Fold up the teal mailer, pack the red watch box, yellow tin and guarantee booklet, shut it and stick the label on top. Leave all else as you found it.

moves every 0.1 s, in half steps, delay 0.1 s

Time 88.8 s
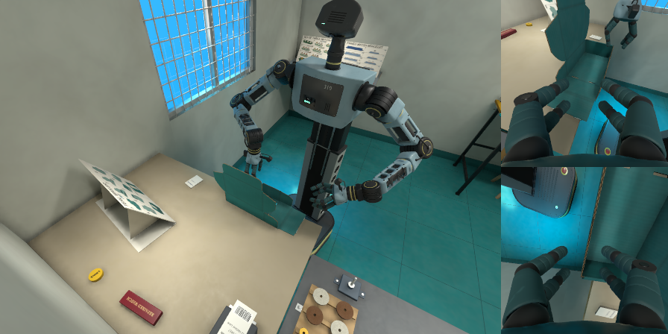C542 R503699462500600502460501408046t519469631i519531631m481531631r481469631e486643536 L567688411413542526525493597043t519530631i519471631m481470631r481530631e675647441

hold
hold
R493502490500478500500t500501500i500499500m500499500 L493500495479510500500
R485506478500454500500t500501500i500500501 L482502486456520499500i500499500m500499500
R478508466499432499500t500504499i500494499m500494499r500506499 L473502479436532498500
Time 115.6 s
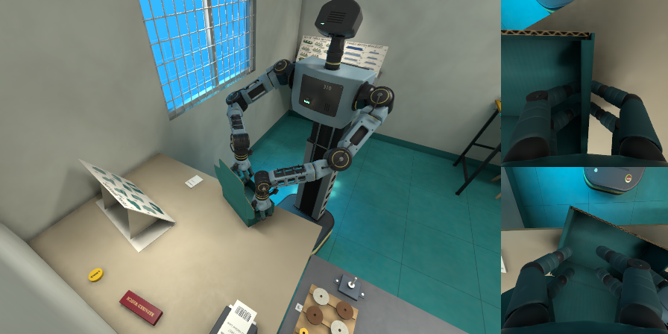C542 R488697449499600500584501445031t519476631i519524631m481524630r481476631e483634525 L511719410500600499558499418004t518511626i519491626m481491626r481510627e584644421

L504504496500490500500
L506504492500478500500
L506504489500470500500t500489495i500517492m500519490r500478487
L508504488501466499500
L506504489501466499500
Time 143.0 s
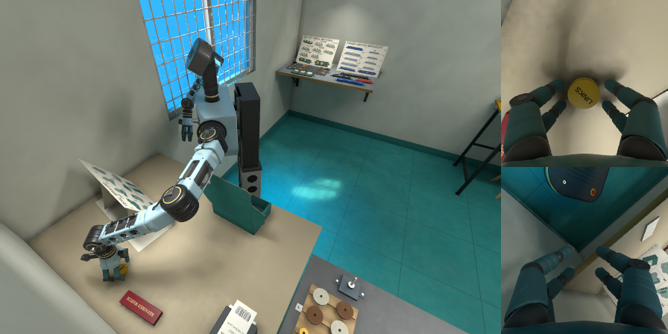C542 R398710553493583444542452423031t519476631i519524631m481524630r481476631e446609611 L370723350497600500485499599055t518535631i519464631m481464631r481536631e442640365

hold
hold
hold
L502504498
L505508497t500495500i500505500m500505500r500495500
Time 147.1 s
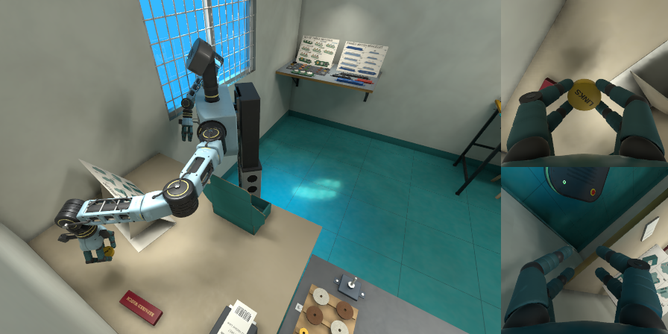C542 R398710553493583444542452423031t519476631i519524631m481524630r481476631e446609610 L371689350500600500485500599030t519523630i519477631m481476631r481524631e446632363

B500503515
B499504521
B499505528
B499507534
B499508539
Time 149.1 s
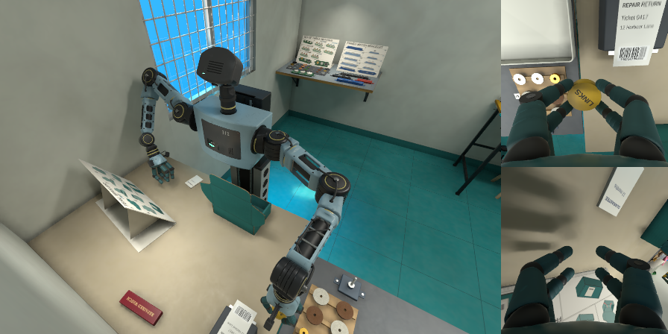C542 R390710459538583458585451481031t519476631i519524631m481524630r481476631e380609537 L526689305500600500416500554030t519523630i519477631m481476631r481524631e562632369

B497517583
B498516583
B498516581
B498516579
B498515577
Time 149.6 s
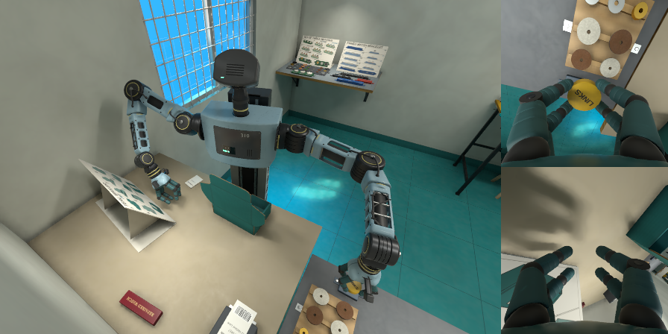C542 R408710427549583472587451508031t519476631i519524631m481524630r481476631e373609498 L584689324500600500403500525030t519523630i519477631m481476631r481524631e599632395

B498515575
B498514571
B498513567
B498512563
B499512559
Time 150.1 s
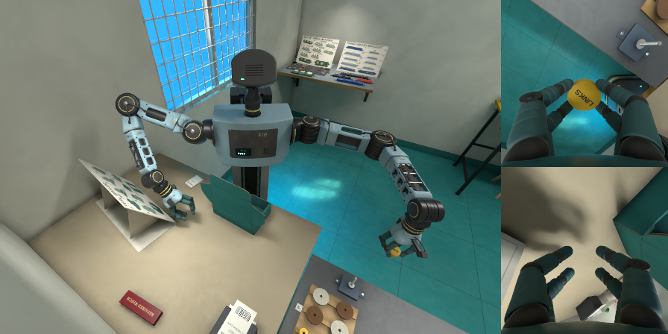C542 R430710406554583486582452532031t519476631i519524631m481524630r481476631e378609464 L628690354499600500400499498030t519523630i519477631m481476631r481524631e623632427

B499511554
B499510549
B499509544
B499508539
B499506533
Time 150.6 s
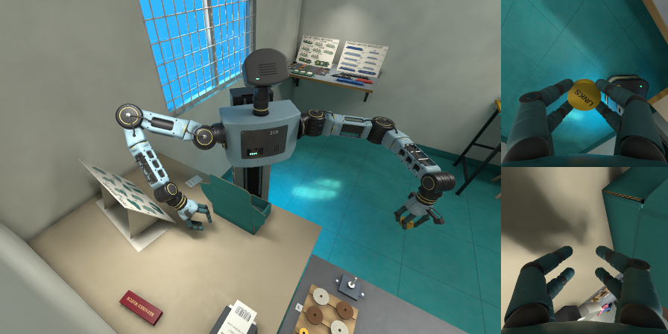C542 R449710395556583497574452547031t519476631i519524631m481524630r481476631e387609441 L654690381500600500402500479030t519523630i519477631m481476631r481524631e635632454

B499505527
Lt499493498i501513496m501512496r501488496 B500504521
Li501513496m501512496r501488496 B500503514
Li501513496m501512497r501488497 B500502508
hold
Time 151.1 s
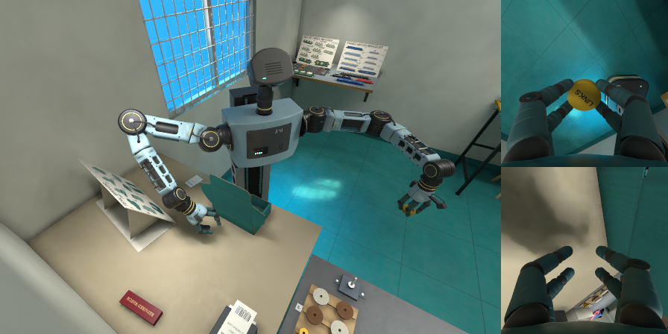C542 R458710391556583502570452553031t519476631i519524631m481524630r481476631e393609430 L663690395500600500404500471030t518523630i519477631m481476630r481523631e638632467

hold
hold
hold
hold
R480494475496496505500t500498500i500502500m500501500r500498500
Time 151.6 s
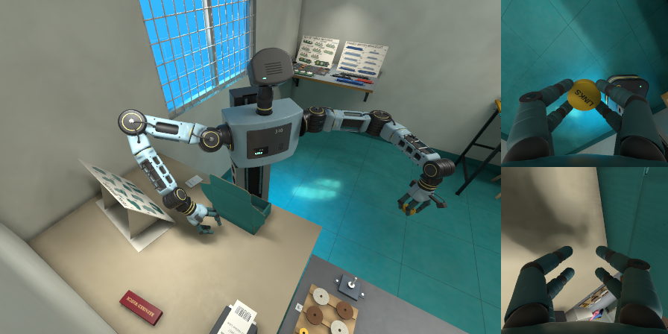C542 R458710391556583502570452553031t519476631i519524631m481524630r481476631e394609430 L663689395500600500404500470030t518523630i519477631m481476631r481524631e639632468

R459488447493490512500t500496500i500504500m500503500r500496500
R437482421491486518500
R427480407489482522500t500496500i500505500m500505500r500495500
R423480401489480523500i500503500
R421478400488480525500t500496500i500504500m500505500r500496500
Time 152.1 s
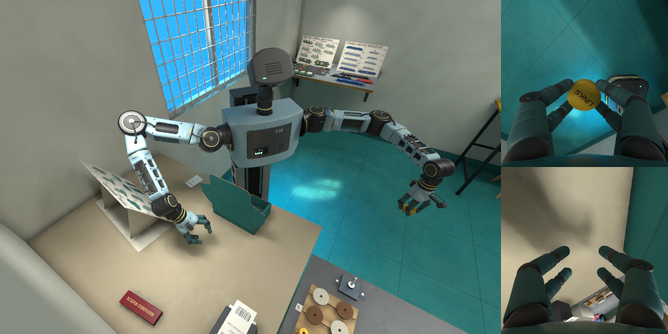C542 R447707377547588502569462562041t519471631i519528631m481528631r481472631e393610429 L663689395500600500404500470030t518523630i519477631m481476631r481524631e639632468

R422478398490480526500r500497500
R420478397490480524500t500496500i500505500m500504500r500496500
R420480397490480524500
R420480399490480524500t500496500i500505500m500504500r500495500
R420480399492480525500
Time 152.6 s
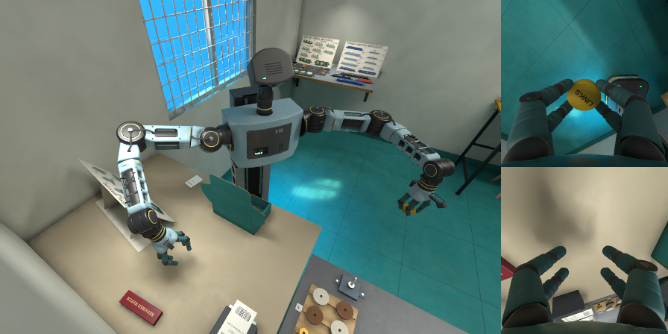C542 R429703354530595502563479575051t519467631i519534631m481533630r481467631e393617421 L663689395500600500404500470030t518523630i519477631m481476631r481524631e639632468

R420480397492478525500t500496500i500504500m500505500r500495500
R422482398493478527500t500497500
R422486398493478527500t500496500i500504500m500505500r500496500
R422498398494478526500t500497500
R426516404495480524500t500496500i500504500m500504500r500496500
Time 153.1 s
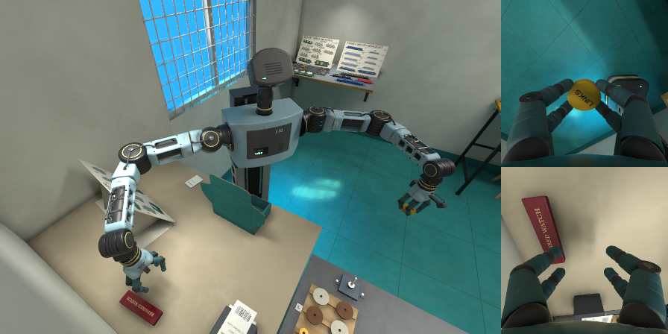C542 R411699331512599501552493585061t519461631i519539631m481539631r481461631e396630407 L663689395500600500404500470030t518523630i519477631m481476631r481524631e639632468

R443544428496484520500
R463560453498490516500
R481548477
R492526493
R498508499499498504500
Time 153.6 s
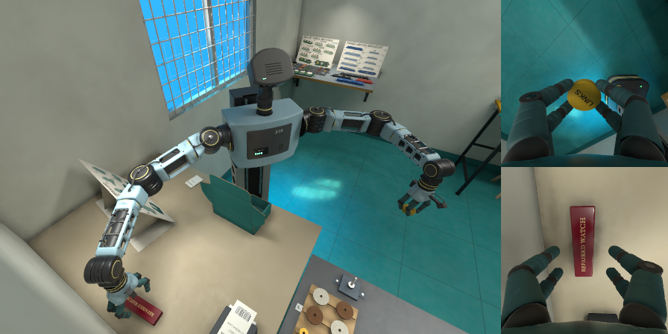C542 R401707318501600501545499589067t519458631i519541631m481542631r481458631e405643394 L663689395500600500404500470030t518523630i519477631m481476631r481524631e639632468

hold
hold
R500524500t500501500i500498500m500498500r500501500
R502550501t500505500i500493500m500492500r500507500
R502566501t500504500i500496500m500496500r500504500
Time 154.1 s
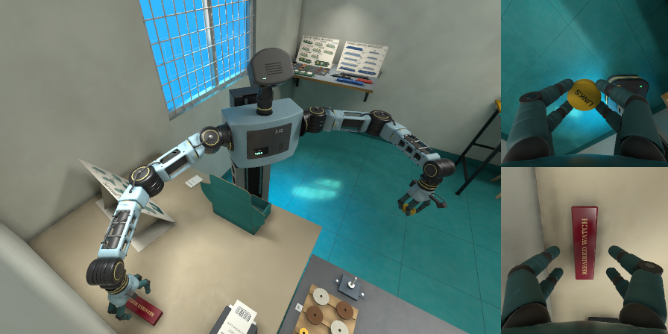C542 R401710317500600500544500590066t519458631i519541631m481541631r481458631e406644393 L663689395500600500404500470030t518523630i519477631m481476631r481524631e639632468

R502566501t500504500i500495500m500495500r500505500
R502556501t500501500i500499500m500499500r500501500
R501546503t500501500
R501528503i500501500
hold
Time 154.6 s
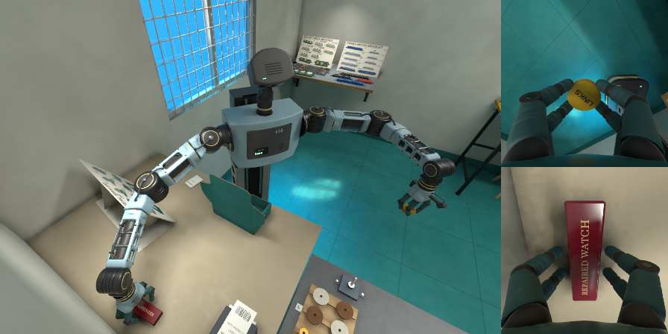C542 R401723317500600501544499590057t519463631i519536631m481536631r481463631e410650391 L663689395500600500404500470030t518523630i519477631m481476631r481524631e639632468

R499502502
Rt500505500i500495500m500495500r500505500
hold
Rt500505500i500495500
Rt500505500i500495500m500495500r500505500
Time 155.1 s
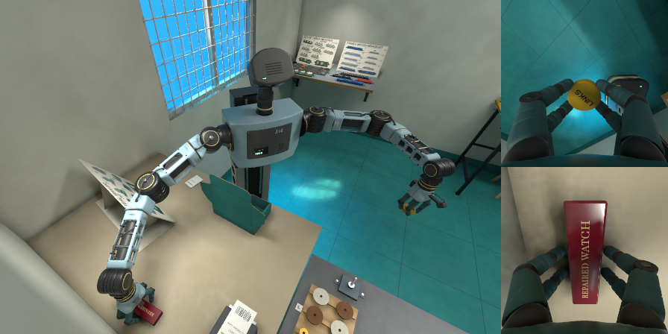C542 R401724317500600500544500590051t519467631i519534631m481533631r481465631e410650391 L663689395500600500404500470030t518523630i519477631m481476631r481524631e639632468

Rt500505500i500495500r500505500
Rt500505500i500495500m500496500r500505500
Rt500505500i500495500m500496500r500505500
Rt500499500i500499500m500501500r500505500
Rt500499500i500501500m500501500r500505500
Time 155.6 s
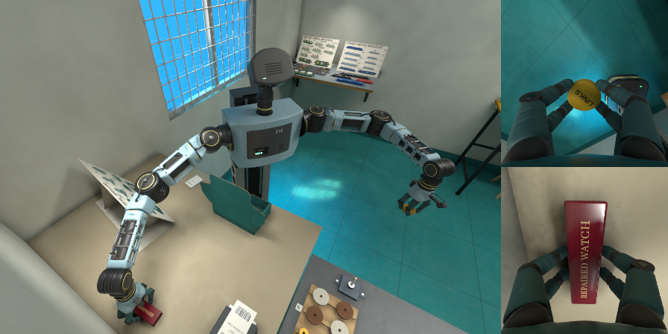C542 R401724317500600500544500590042t519471631i519530631m481529631r481470631e410650391 L663689395500600500404500470030t518523630i519477631m481476631r481524631e639632468

Rt500503499i500495499m500495499r500504499
Rt500508498i500489498m500489498r500509498
Rt500510498i500485497m500485497r500514497
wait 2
R501498503
R501482503
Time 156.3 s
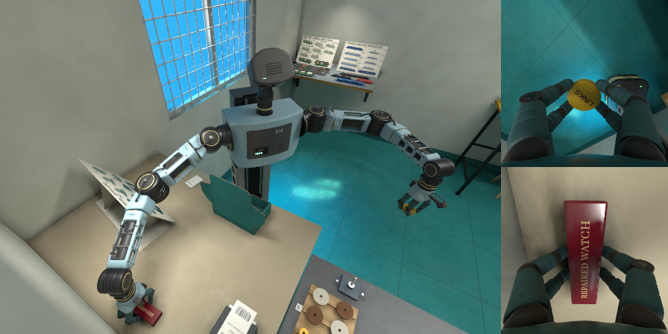C542 R401724317500600500544500590040t519473631i519529631m481528631r481472631e410650391 L663689395500600500404500470030t518523630i519477631m481476631r481524631e639632468

R501460503
R499436502
R499426504
R499444504
R501470503
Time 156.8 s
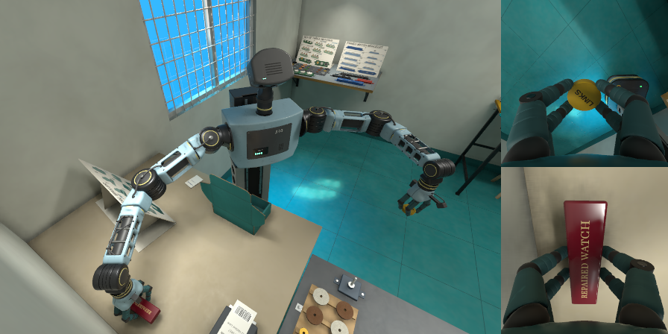C542 R401715317500600500544500590040t519473631i519529631m481528631r481472631e407647393 L663689395500600500404500470030t518523630i519477631m481476631r481524631e639632468

hold
hold
R499498502
R504498506
R526496521
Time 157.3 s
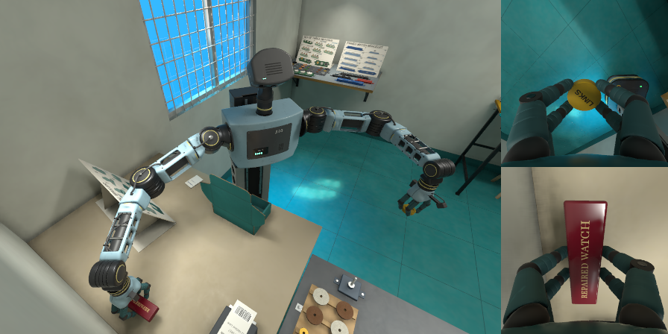C542 R401712317500600500544500590040t519473631i519529631m481528631r481472631e407646393 L663689395500600500404500470030t518523630i519477631m481476631r481524631e639632468

R554494539499504502500
R584494559499506504500
R602494573499508504500
R614494582499508502500
R614494582499508502500
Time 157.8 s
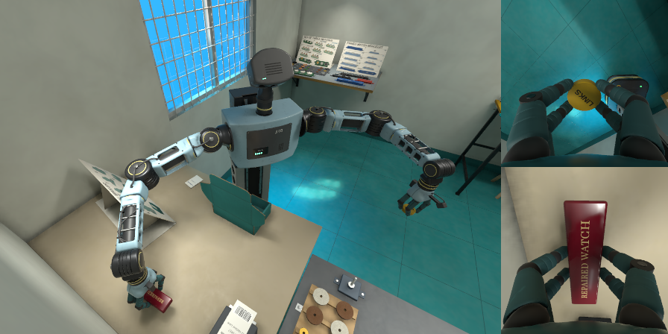C542 R413711325497600499547502588040t519473631i519529631m481528631r481472631e401641400 L663689395500600500404500470030t518523630i519477631m481476631r481524631e639632468

R604494574502508501500
R587496563502506501500
R557498542
hold
hold
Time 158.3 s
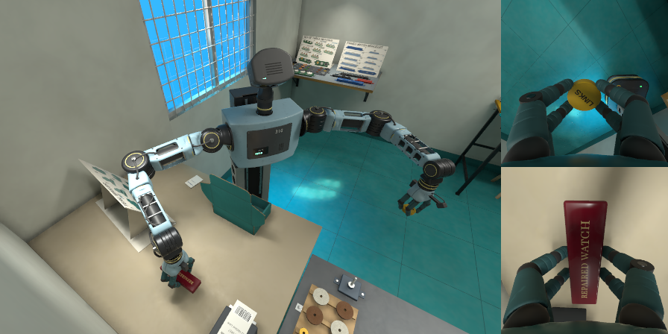C542 R435710340495600499551504586040t519473631i519529631m481528631r481472631e398637404 L663689395500600500404500470030t518523630i519477631m481476631r481524631e639632468

hold
hold
hold
R499492502e501492498 L499492502e499494497
R499480502e501482498 L499482502e499484497
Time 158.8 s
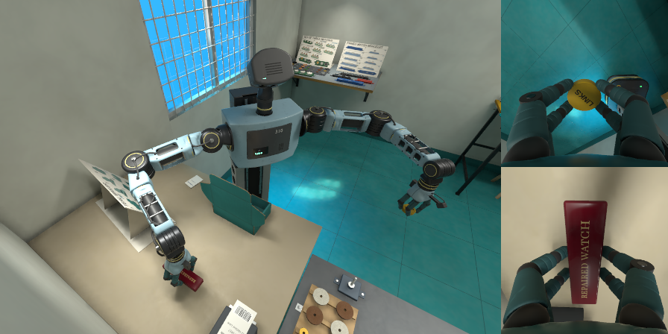C542 R435710340496600499551503586040t519473631i519529631m481528631r481472631e398637404 L663689395500600500404500470030t518523630i519477631m481476631r481524631e639632468

R499468502e501470498 L499468502e499470497
R499454502e501460498 L499456502e499458497
R499444502e501450498 L499442502e499450497
R499432502e500444500 L499432502e499444497
R499436502e501446498 L499436504e499444497
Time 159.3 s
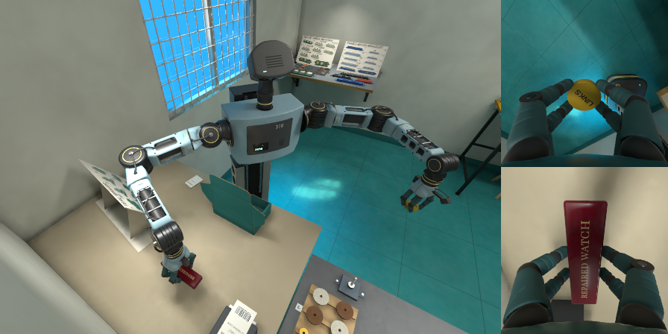C542 R435703340496600499551503586040t519473631i519529631m481528631r481472631e398629404 L663682395500600500404500470030t518523630i519477631m481476631r481524631e639625468

R499440502e501448498 L499440504e499444497
R499446502e501450498 L499446502e499446497
R499448502e501452498 L499450502e500448496
R499452502e501454498 L499454502e500452496
R501452503e501454498 L499452502e499454497
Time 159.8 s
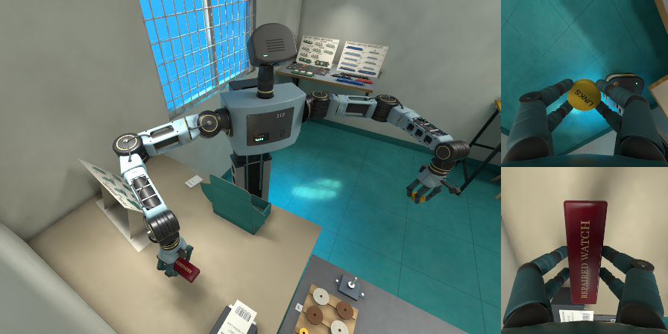C542 R435690340496600499551503586040t519473631i519529631m481528631r481472631e398617404 L663669395500600500404500470030t518523630i519477631m481476631r481524631e639613468

R501450503e501454498 L499450502e499452497
R499450502e501454498 L499450502e499454497
R499452504e501456498 L499452502e499454497
R499456504e501458498 L499456504e499456497
R499456502e501460498 L499456504e499458497
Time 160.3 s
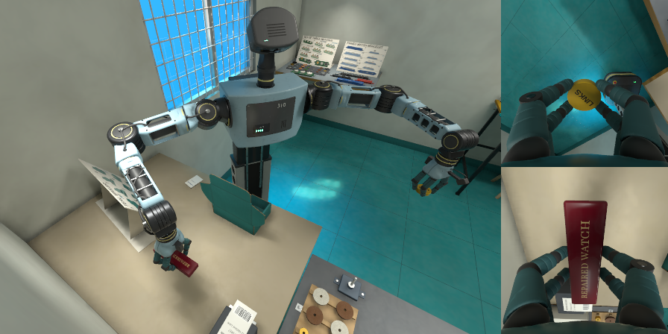C542 R435679340496600499551503586040t519473631i519529631m481528631r481472631e398606404 L663658395500600500404500470030t518523630i519477631m481476631r481524631e639602468

R499458502e501462498 L499458502e499460497
R499460502e501464498 L499460502e500462496
R499462502e501464498 L499462502e500462496
R499460502e501464498 L499462502e499462497
R499464502e503464497 L499464502e499462497
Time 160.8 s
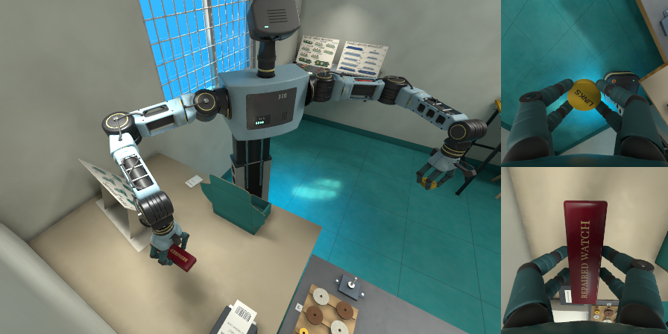C542 R435670340496600499551503586040t519473631i519529631m481528631r481472631e398597404 L663649395500600500404500470030t518523630i519477631m481476631r481524631e639593468

R499472502e503468497 L499472504e499464497
hold
hold
hold
hold
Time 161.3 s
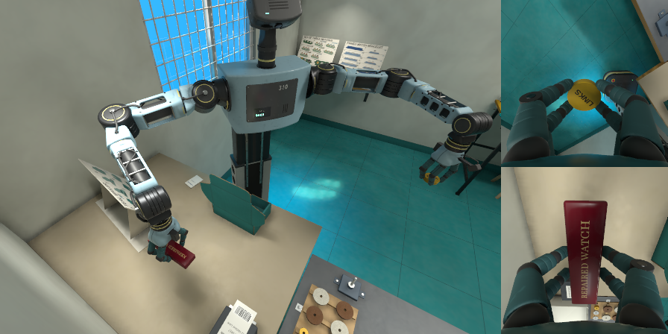C542 R435666340496600499551503586040t519473631i519529631m481528631r481472631e398591404 L663645395500600500404500470030t518523630i519477631m481476631r481524631e639587468

hold
B499501495
L499498502 B496503486
B494506475
B492508466
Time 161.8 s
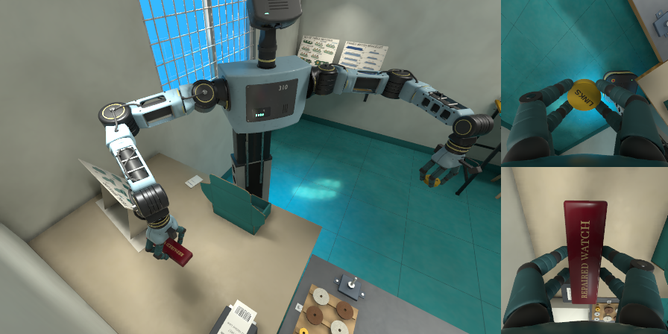C542 R432666343496600500554503584040t519473631i519529631m481528631r481472631e397591407 L661645392500600500404500473030t518523630i519477631m481476631r481524631e639587467

B490510458
B488512451
B487514443
B485515437
B484516431
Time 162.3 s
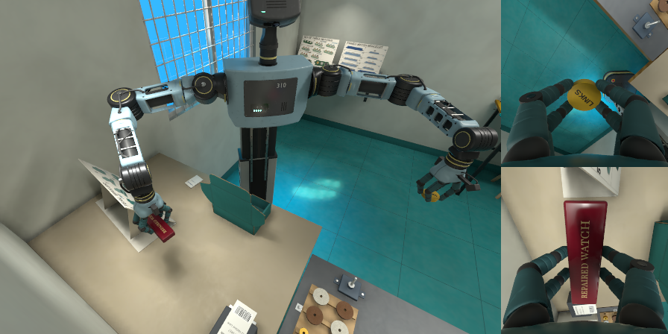C542 R414665367496600500568503573040t519473631i519529631m481528631r481472631e392591433 L648644373500600500400500491030t518523630i519477631m481476631r481524631e640587452

B483518427
B483519423
B482519421
B482519420
B481520420
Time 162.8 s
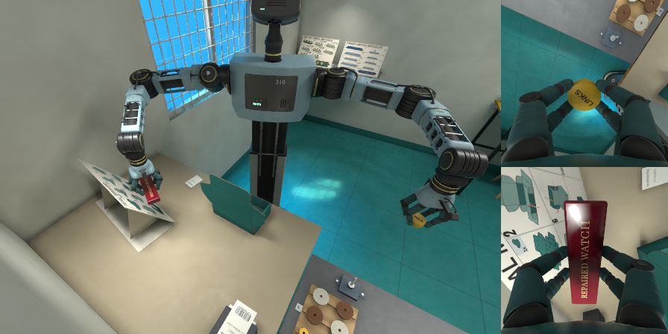C542 R396665410496600501586503551040t519473631i519529631m481528631r481472631e393591479 L621644349500600500402500520030t518523630i519477631m481476631r481524631e636587427

B482520421
B483519423
B483517427
B484516432
R501498502 B486515438
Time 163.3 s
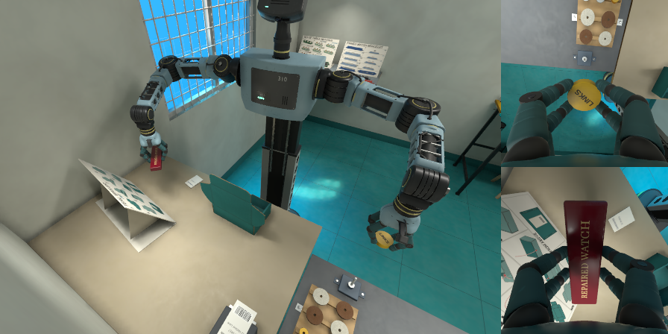C542 R391665458497600502597503524040t519473631i519529631m481528631r481472631e408591525 L589645334500600500412500548030t518523630i519477631m481476631r481524631e625587404

B487514444
B488512451
B490510459
B493507468
B495505477
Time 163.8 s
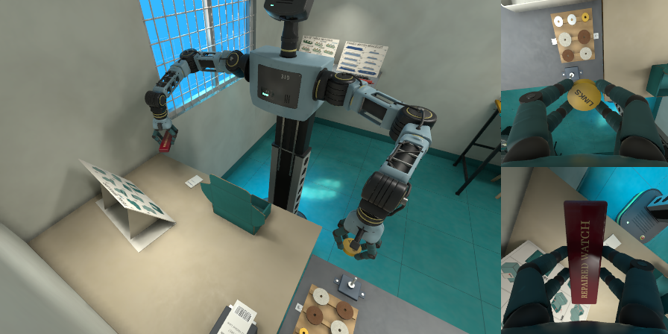C542 R395665488497600503600503505040t519473631i519529631m481528631r481472631e426591553 L566644329500600500423500563030t518523630i519477631m481476631r481524631e614587390

B497503486
hold
hold
hold
hold
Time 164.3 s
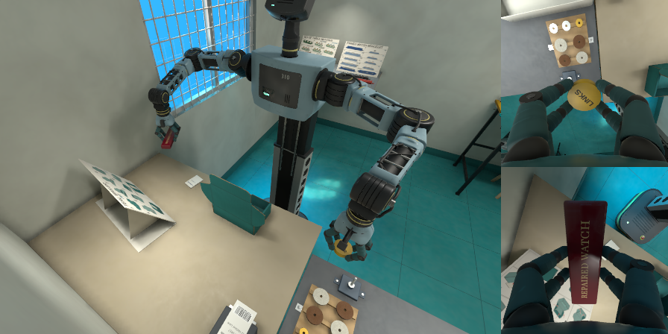C542 R396665493497600503600503501040t519473631i519529631m481528631r481472631e430591559 L561645328500600500425500566030t518523630i519477631m481476631r481524631e611587387

R523476488500494500500
R544460469500488500500
R574466445499478498500
R595490427499472498500
R608512417500468497500
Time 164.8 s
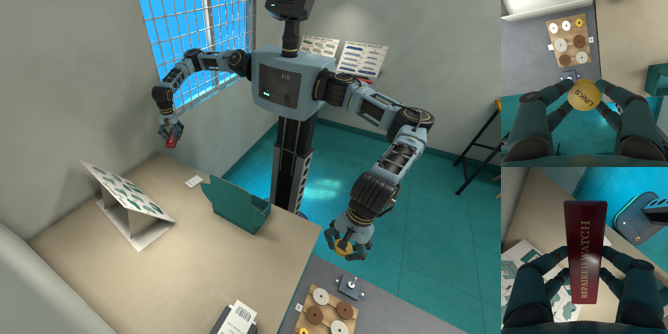C542 R404661487497600503599503510040t519473631i519529631m481528631r481472631e430592558 L561644329500600500425500566030t518523630i519477631m481476631r481524631e611587387

R611526415500466497500 Lt500494499
R612532416499466498500
R611536417498468497500
R611536417498468497500
R611536417499468498500
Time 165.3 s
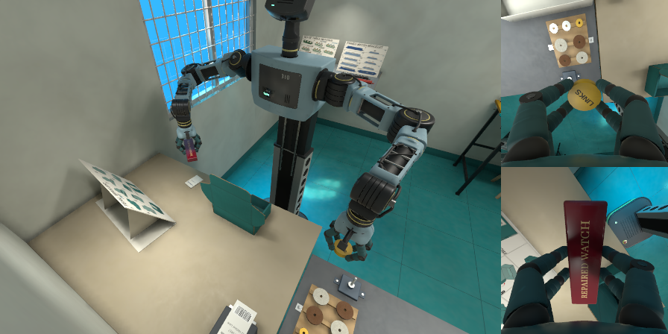C542 R428667467498600502594501535040t519473631i519529631m481528631r481472631e427606545 L561645328500600500425500566030t519523631i519477631m481476631r481524631e611587387

R611536417499468498500
R611538417499468498500
R611538417498468497500
R611536417496466498500
R609536419496466498500
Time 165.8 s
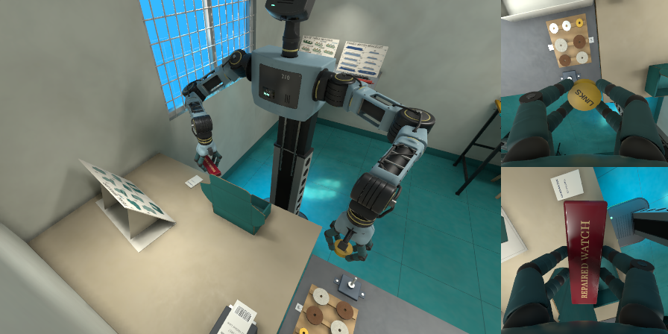C542 R453676448499600502582500557040t519473631i519529631m481528631r481472631e430621523 L562645328500600500425500566030t519523631i519477631m481476631r481524631e611587387

R609538419497468500500
R607542420499468498500
R606548421499468498500
R601558425496470498500
R591570432496472498500
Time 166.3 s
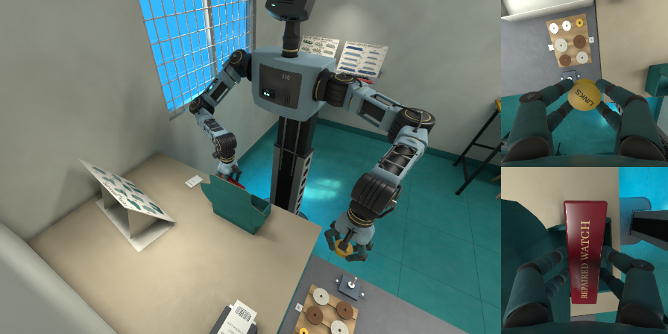C542 R477686429499600502565499576040t519473631i519529631m481528631r481472631e442629499 L562645328500600500425500566030t519523631i519477631m481476631r481524631e611587387

R568588451496480498500
R543598470497486500500
R519602488
R506598498
R498594504
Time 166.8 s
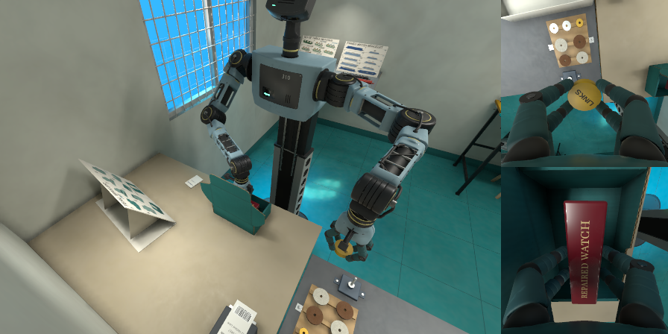C542 R489706419499600501555500583040t519473631i519529631m481528631r481472631e456634487 L562645328500600500425500566030t519523631i519477631m481476631r481524631e611587387

R496588505
R496574505
R496556505t500506499i500489498m500490498r500510498
R496534505t500502500i500496500m500497500r500503500
Rt500499500i500501500m500501500r500499500
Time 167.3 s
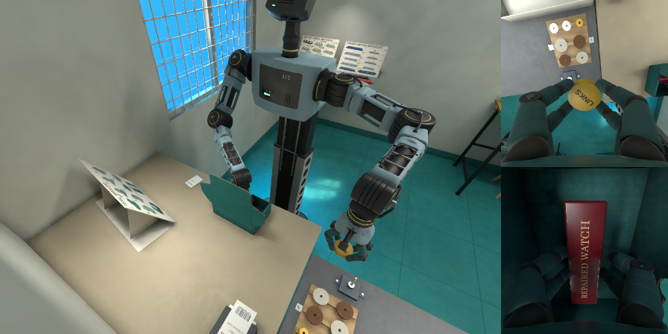C542 R489723419500600500555500583041t519472631i519529631m481528631r481472631e464637486 L562645328500600500425500566030t519523631i519477631m481476631r481524631e611587387

Rt500497500i500503500m500503500r500497500
Rt500495500i500505500m500505500r500495500
Rt500494500i500506500m500506500r500494500
Ri500507500m500506500
Rt500498500i500506500m500506500r500496500
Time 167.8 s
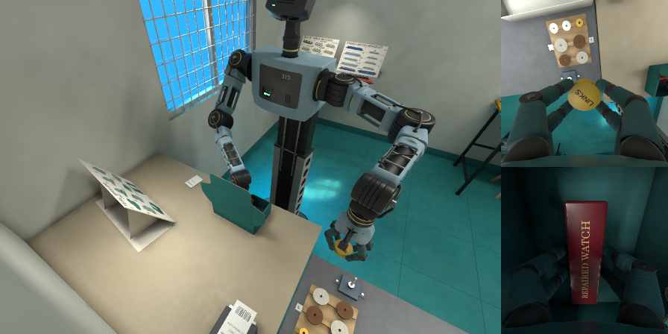C542 R489723419500600500555500583051t519466631i519533631m481533631r481466631e465637486 L562645328500600500425500566030t519523631i519477631m481476631r481524631e611587387

Ri500505500r500497500
Ri500504500m500504500
Rr500498500
hold
Ri500501500m500501500
Rm500500501
R500496503t500502500i500498500m500498500r500502500 L498496507500502500500
R500472503t500505500i500492500m500492500r500508500 L490482527502508499500
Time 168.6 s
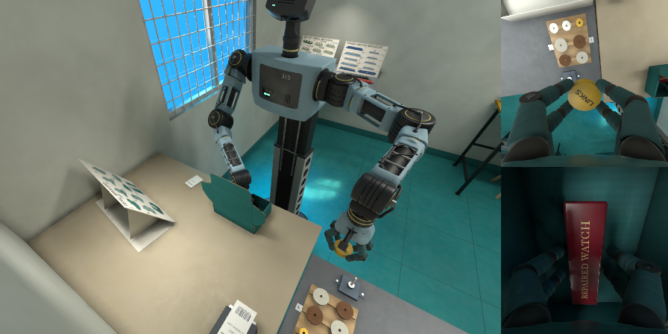C542 R489723420500600500555500583057t519465631i519538631m481538631r481463631e464638486 L562645328500600500425500566030t519523631i519477631m481476631r481524631e611587387

R500440503t500506499i500489499m500490499r500511499 L481470552505518496500
R500408503t500498500i500499500m500499500r500499500 L467482582509528496500
R498390507t500494500i500504500m500504500r500494500 L456506605512536496500
R491380514498506501500 L451532619515540496500
R478382527497516502500t500496500i500505500m500505500r500495500 L448546621515542496500
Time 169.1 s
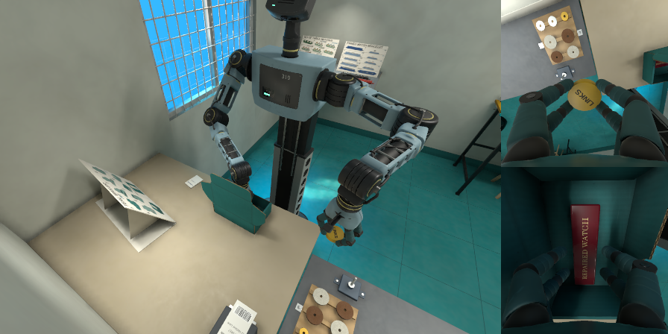C542 R489710420500600499555501583051t519466631i519533631m481533631r481467631e458635488 L557642340502600504436498576030t519523631i519477631m481476631r481524631e614586388

R454408552494532505500 L449554618514540499500
R431438574490546507500t500497500i500504500m500504500r500497500 L449556618513538500500
R413470590491560504500r500497500 L446558618512534503500
R405490596493568500500t500497500i500503500m500504500r500496500 L446558618511534504500e473514488
R398502594500574493500 L443560615511534504500
